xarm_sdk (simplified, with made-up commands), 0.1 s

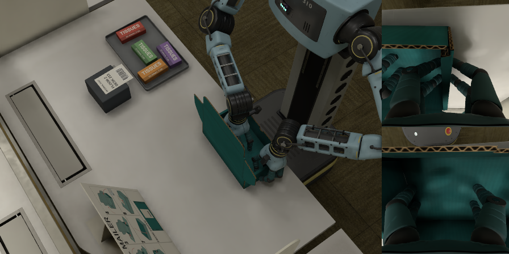R 377 82 765, 0 0 -100, 5 100 0, 103, tips 18 -60 131, 19 59 132, -19 59 132, -19 -60 131. L 384 244 777, 25 -3 -97, 5 100 -1, 8, tips 19 13 129, 19 -12 128, -19 -12 129, -19 13 130. Base. Camera 948 686 2316, -27 -41 -87, -82 57 -2
right.set_servo_cartesian([377.2, 82.5, 765.3, 179.8, -0.1, 177.0])
right.set_gripper_position(781)
right.move_thumb(18.3, -60.0, 131.2)
right.move_index(18.6, 58.8, 131.6)
right.move_middle(-18.6, 58.9, 131.6)
right.move_ring(-18.6, -59.9, 130.7)
left.set_servo_cartesian([384.4, 244.0, 777.1, -179.1, 14.6, 177.3])
left.set_gripper_position(64)
left.move_thumb(18.7, 12.7, 128.7)
left.move_index(18.6, -11.9, 128.5)
left.move_middle(-18.6, -11.9, 128.6)
left.move_ring(-18.6, 12.7, 129.8)
base.move(0.0, 0.0, 0.0)

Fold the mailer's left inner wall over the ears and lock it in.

right.set_servo_cartesian([376.8, 80.6, 753.6, 180.1, 0.0, 176.9])
right.set_gripper_position(778)
right.move_thumb(18.4, -59.6, 131.6)
right.move_index(18.6, 59.0, 131.8)
right.move_middle(-18.6, 58.7, 132.0)
right.move_ring(-18.6, -58.6, 131.1)
left.set_servo_cartesian([384.9, 243.8, 775.0, -180.0, 14.2, 177.1])
left.set_gripper_position(88)
left.move_thumb(18.7, 13.8, 128.3)
left.move_index(18.6, -14.3, 128.2)
left.move_middle(-18.6, -14.4, 128.5)
left.move_ring(-18.6, 13.7, 129.1)
